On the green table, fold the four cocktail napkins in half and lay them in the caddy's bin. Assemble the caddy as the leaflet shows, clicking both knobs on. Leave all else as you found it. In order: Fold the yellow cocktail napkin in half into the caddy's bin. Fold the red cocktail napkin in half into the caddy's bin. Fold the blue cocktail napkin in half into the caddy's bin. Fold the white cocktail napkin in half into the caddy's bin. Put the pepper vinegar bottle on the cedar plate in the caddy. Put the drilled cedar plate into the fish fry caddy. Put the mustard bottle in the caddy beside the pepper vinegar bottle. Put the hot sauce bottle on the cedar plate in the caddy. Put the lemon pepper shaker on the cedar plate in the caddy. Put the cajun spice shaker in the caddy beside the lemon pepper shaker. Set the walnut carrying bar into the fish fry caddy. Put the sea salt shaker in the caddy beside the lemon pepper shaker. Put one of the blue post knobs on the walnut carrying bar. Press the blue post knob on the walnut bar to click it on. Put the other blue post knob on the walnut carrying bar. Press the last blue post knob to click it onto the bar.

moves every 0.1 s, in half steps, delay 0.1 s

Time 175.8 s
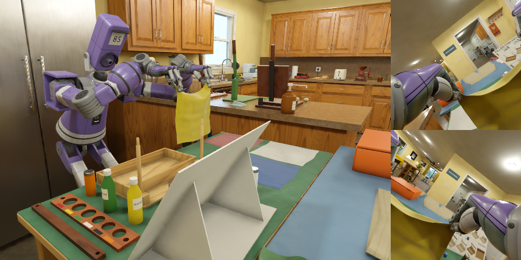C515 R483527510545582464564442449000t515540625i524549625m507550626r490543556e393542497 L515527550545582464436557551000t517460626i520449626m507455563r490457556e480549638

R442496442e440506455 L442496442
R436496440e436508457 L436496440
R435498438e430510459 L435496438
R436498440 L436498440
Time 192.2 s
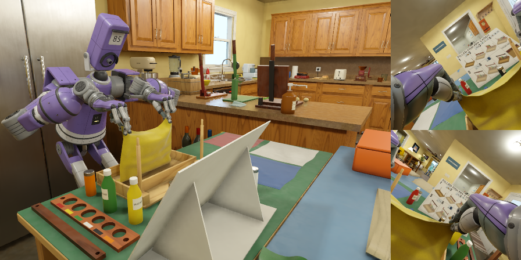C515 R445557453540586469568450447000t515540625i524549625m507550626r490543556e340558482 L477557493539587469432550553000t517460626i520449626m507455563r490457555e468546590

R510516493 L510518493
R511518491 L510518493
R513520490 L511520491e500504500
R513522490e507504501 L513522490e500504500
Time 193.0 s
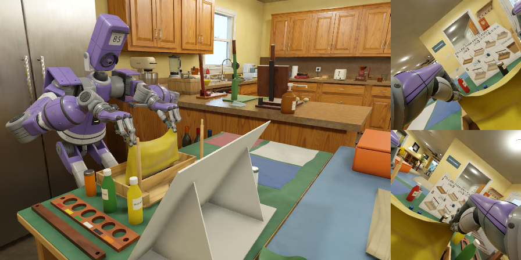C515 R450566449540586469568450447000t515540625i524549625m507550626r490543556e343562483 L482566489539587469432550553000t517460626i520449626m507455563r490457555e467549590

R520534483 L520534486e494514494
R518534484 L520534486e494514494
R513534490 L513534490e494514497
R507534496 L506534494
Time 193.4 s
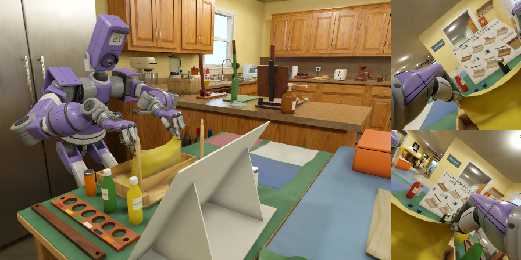C515 R454573445540587469568450447000t515540625i524549625m507550626r490543556e346565484 L486573486539587470431550553000t517460626i520449626m507455563r490457555e466552589

R497536503 L494536503
R489538509 L487538510
R480534514 L482534516
R477530517 L479532519
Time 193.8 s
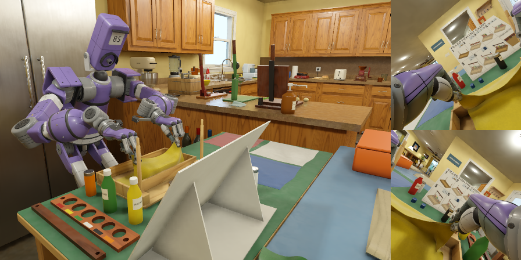C515 R452580447540586469568450447000t515540625i524549625m507550626r490543556e343568486 L484580488539587469432550553000t517460626i520449626m507455563r490457556e465556590

R477528517501500501500 L477526517501500501500
R477524517503500503500 L477524517
R478520520504500504500 L477520517503500503500
R476516519 L476518519503500503500e504506510
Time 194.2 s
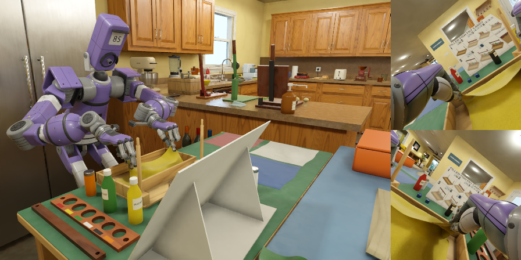C515 R447585451539587470569451446000t515540625i524549625m507550626r490543556e338570487 L479585492538587470431549554000t517460626i520449626m507455563r490457555e466560592

R477516517501500504500 L477514517503500503500
R482514516501500504500 L482512516501500504500
R483512514503500503500 L485514513503500506500
R485512513504500504500 L485512513504500504500
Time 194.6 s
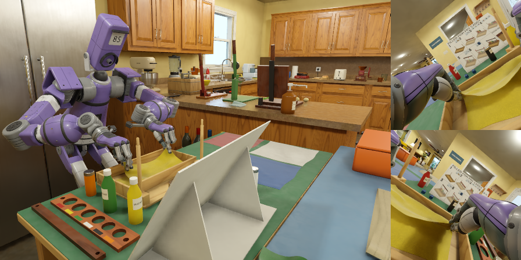C515 R443588454537589472570454446000t515540625i524549625m507550626r490543556e334570487 L475588495536589471430546554000t517460626i520449626m507455563r490457556e466561594

R486510511504500504500 L485510510504500504500
R487510510503500506500 L486508511
R486508509 L489508509503500503500
R489506509503500503500e489490497 L489506509503500503500
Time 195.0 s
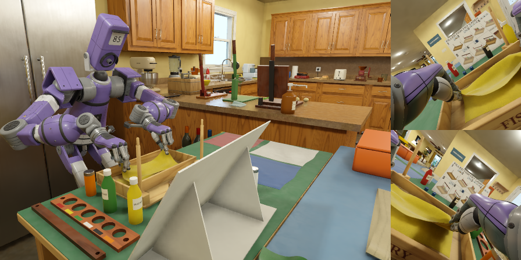C515 R440590457534590473571457445000t515540625i524549625m507550626r490543556e331569487 L472590497534590473429543556000t517460626i520449626m507455563r490457555e466563595

R490506507503500503500 L489504509503500503500
R490506507503500503500 L492506509503500503500
L496504504
hold
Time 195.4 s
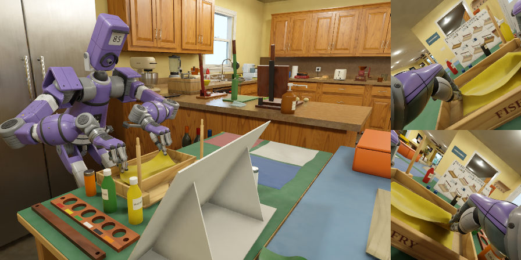C515 R438591458532591475572459444000t515540625i524549625m507550626r490543556e330568487 L470591499532591475428541556000t517460626i520449626m507455563r490457555e466563595

hold
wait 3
R503494500 L501494499
R504486499499500499500 L503488497499500499500
R504482496 L504482496
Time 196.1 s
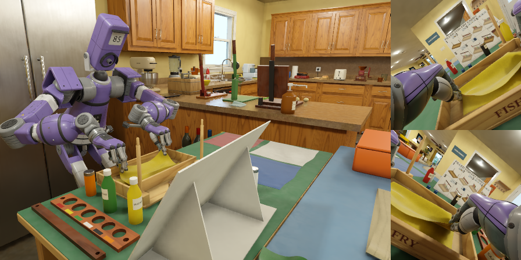C515 R439590458532591475572459444000t515540625i524549625m507550626r490543556e330568487 L470590499532591475428541556000t517460626i520449626m507455563r490457555e466563595

R504480496497500497500 L503480494497500497500
R506478494497500497500 L506478494e503484494
R508476494497500497500 L507478493497498497500e504484496
R511474491497500497500 L510474493497498497500
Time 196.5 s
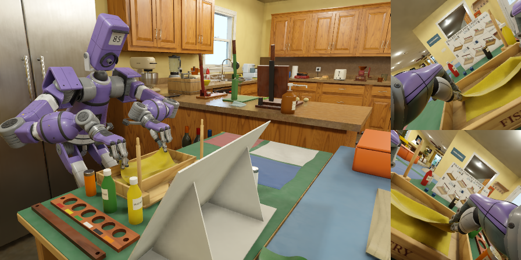C515 R440586457534590473571457445000t515540625i524549625m507550626r490543556e331567486 L471586498534590474429543556000t517460626i520449626m507455563r490457555e467560594

R513470490497500497500 L510470490496500496500
R514468489497500494500 L514468489496500496500
R515464487497500494500 L518464487496500496500
R518464484496500496500 L521462484496500496500
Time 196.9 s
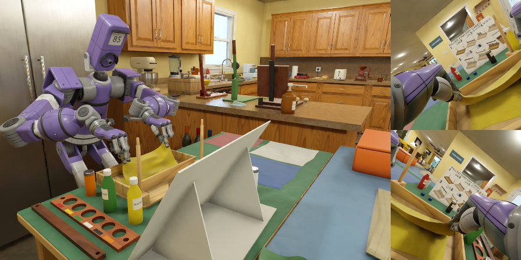C515 R442580455537589472570454445000t515540625i524549625m507550626r490543556e334566485 L474580495536589471430546554000t517460626i520449626m507455563r490457555e467557593

R521464484496500496500 L523464483
R525468480 L524468481499500496500
R528470477497500497500 L528470477e500476492
R531476474 L531476474499500499500e499476490
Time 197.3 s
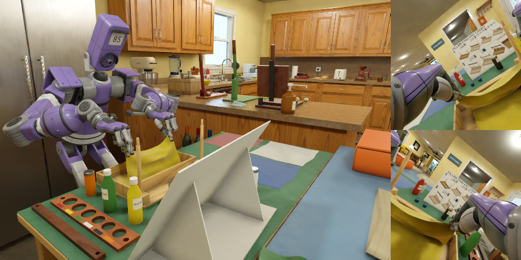C515 R447573451539587470569451446000t515540625i524549625m507550626r490543556e340565484 L479572492539587470431549553000t517460626i520449626m507455563r490457555e467553591

R534482474 L534482474
R532496476 L532496476
R528510477 L528510477
R523522483 L521522481
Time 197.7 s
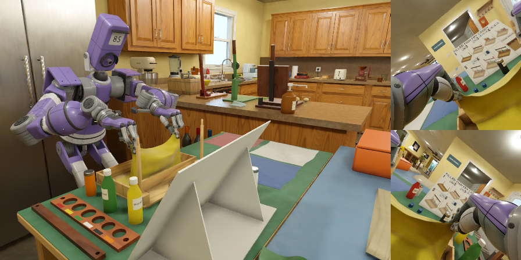C515 R454570446539587469569450447000t515540625i524549625m507550626r490543556e348564484 L485570486539587470431549553000t517460626i520449626m507455563r490457555e465551588

R518528484 L517530486
R514530489 L513530490
R511526491 L511526491
R508520494 L508520494
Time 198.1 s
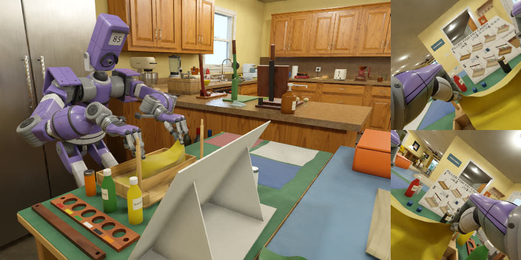C515 R457576443539587469569450447000t515540625i524549625m507550626r490543556e351566485 L489576483539587470431549553000t517460626i520449626m507455563r490457555e464554586

R507520496 L507518496
R504518496e503500500 L506518497
R504518496 L504518496
hold
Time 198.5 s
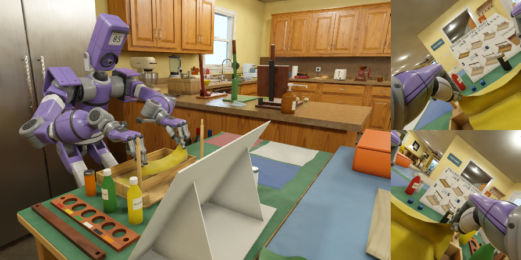C515 R459580442539587469568450447000t515540625i524549625m507550626r490543556e351567486 L490580483539587469431549553000t517460626i520449626m507455563r490457555e463555586

hold
L500500500
hold
hold
hold
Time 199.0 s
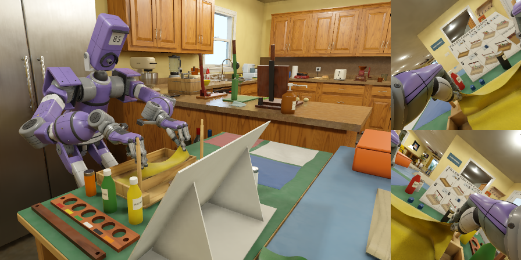C515 R459580441539587469568450447000t515540625i524549625m507550626r490543556e351567486 L490581482539587469431550553000t517460626i520449626m507455563r490457555e463556586

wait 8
R497494503 L497492503
R496486504 L496484504
R493478504 L494478506e507486504
R492476506 L494478506e509484506
R492474509 L493474507
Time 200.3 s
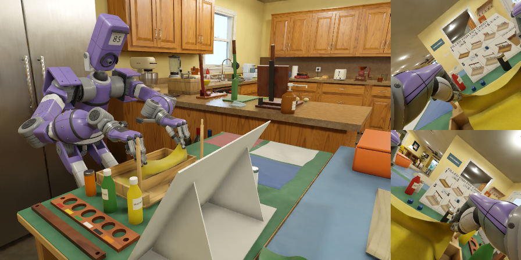C515 R458577442539587469568450447000t515540625i524549625m507550626r490543556e350566485 L489577483539587469431550553000t517460626i520449626m507455563r490457555e464553587

R492472509 L492472509
R489468509501500499500 L487468510
R486466509 L487466510499500499500
R483462511 L485462513
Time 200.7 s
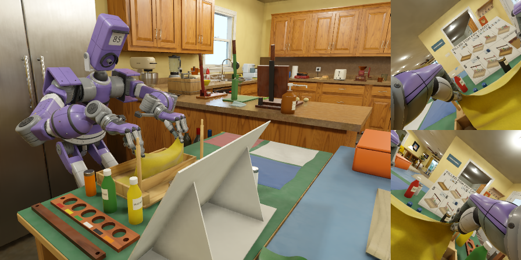C515 R456571444540587469568450447000t515540625i524549625m507550626r490543556e349564484 L487571485539587469431550553000t517460626i520449626m507455563r490457555e465551588

R482460516 L483460514
R480458517 L480458517
R476454519 L477454517e509474506
R475452520 L475452520
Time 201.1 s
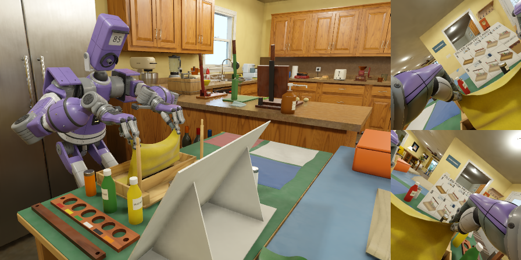C515 R452563447540586469568450447000t515540625i524549625m507550626r490543556e346561483 L484563488540586469432551553000t517460626i520449626m507455563r490457555e467548589

R473454521501500501500 L473454521
R472454523 L470454524
R469456523e479474493 L470458524
R468456524500500500500 L469456523501500499500
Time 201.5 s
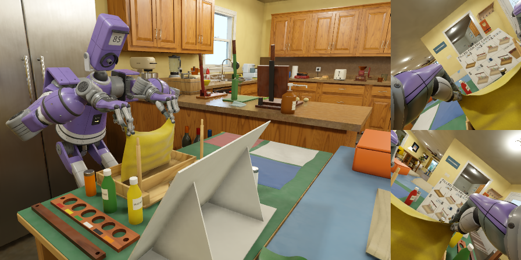C515 R446553452539587469568450446000t515540625i524549625m507550626r490543556e342557482 L478553493540586468432551553000t517460626i520449626m507455563r490457555e468544590

R469456526499500499500 L469456523
R470462524 L468462524
R470468524 L470468524499500499500
R472476523 L472476523
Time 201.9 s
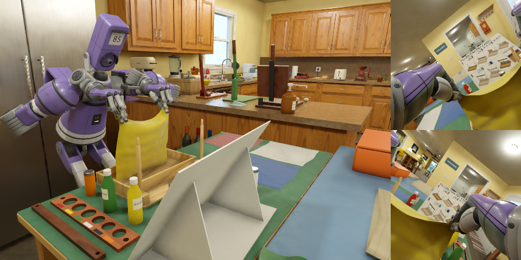C515 R440545457540586469568449447000t515540625i524549625m507550626r490543556e338553481 L472545498540586469432551553000t517460626i520449626m507455563r490457555e469540590

R473484521499500499500 L473484521e503488503
R475492520 L473492519e501490501
R476496519 L476496519499500499500e500494500
R477498517 L477498517
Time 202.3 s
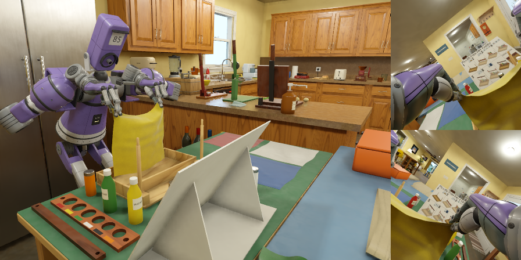C515 R434542461541585468567448447000t515540625i524549625m507550626r490543556e333552481 L466542502541585468433552552000t517460626i520449626m507455563r490457555e469539591

R479500516500500500500 L482500516
R482498516499500499500 L482500513
R485500513 L483500514501500499500
R490500507 L489500509
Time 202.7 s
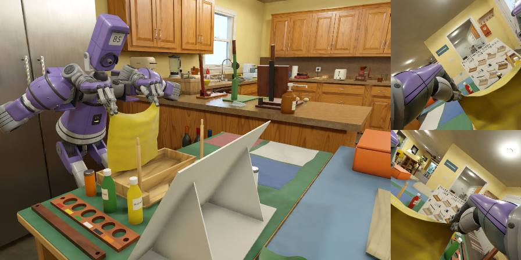C515 R430542465541585467567447448000t515540625i524549625m507550626r490543556e328551482 L462542505541585467433553552000t517460626i520449626m507455563r490457555e469539591

hold
hold
hold
hold
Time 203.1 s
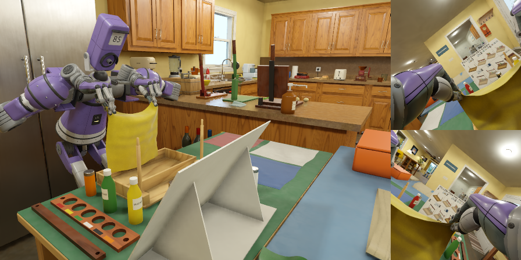C515 R429542465541585467567447448000t515540625i524549625m507550626r490543556e328551482 L461542506542585468433553552000t517460626i520449626m507455563r490457555e469539591

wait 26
R500506500 L500504500
R500510500501498499500 L501510499
R501512499 L501514499
R503512497 L503514497
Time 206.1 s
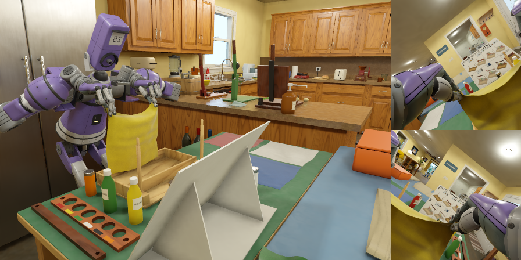C515 R429543465542585468567447448000t515540625i524549625m507550626r490543556e327551482 L461543506542585468433553552000t517460626i520449626m507455563r490457555e469540591

R504514496 L503512497499500501500
R506514497 L504512496
R507514496 L507512493
R510514493 L511514491501500501500
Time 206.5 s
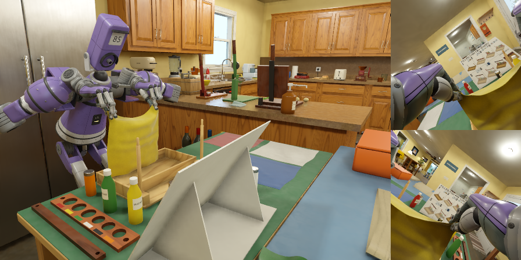C515 R430546464542585468567447448000t515540625i524549625m507550626r490543556e327553482 L462546505541585467433553552000t517460626i520449626m507455563r490457555e469542591

R513514490501500501500 L513514490
R514516489 L514516489501500501500
R515516487 L515516487
R517518486 L517516489
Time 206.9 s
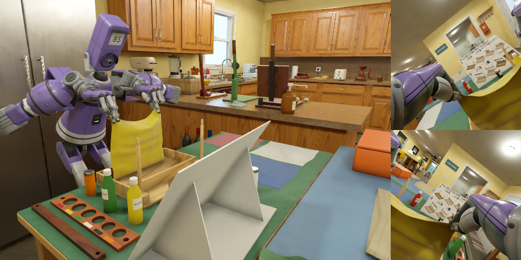C515 R433549462541586469568448447000t515540625i524549625m507550626r490543556e329554482 L465549502541586468432552553000t517460626i520449626m507455563r490457555e469543591

R520518486 L518518487e501504504
R518520484500500503500 L520520486501500501500e500500500
R520522486 L518522484
R518522484 L518522484500500503500
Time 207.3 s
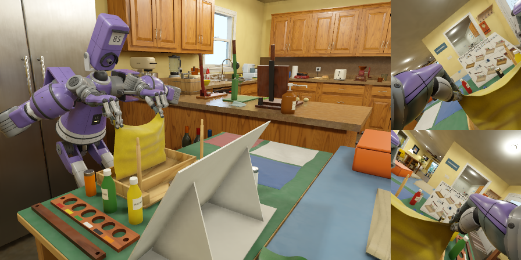C515 R437553459540586469568449447000t515540625i524549625m507550626r490543556e332557482 L469553500540586469432551553000t517460626i520449626m507455563r490457555e469544592

R517522486e513506501 L518524484
R518524487501500501500e511504500 L520524486
R518524487 L518524487
R517524486 L518524487
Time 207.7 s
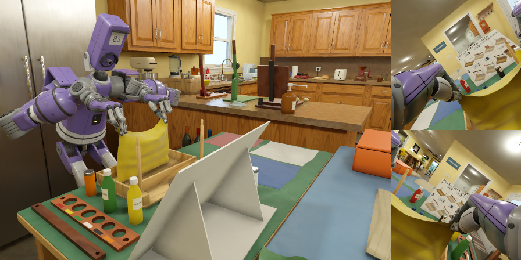C515 R441558456540587470569450447000t515540625i524549625m507550626r490543556e335558482 L473558497539586469432550553000t517460626i520449626m507455563r490457555e469547592

R517524486 L515524487
R515524487 L515524487
R515522487 L515522487500500500500
R514522489 L514520489
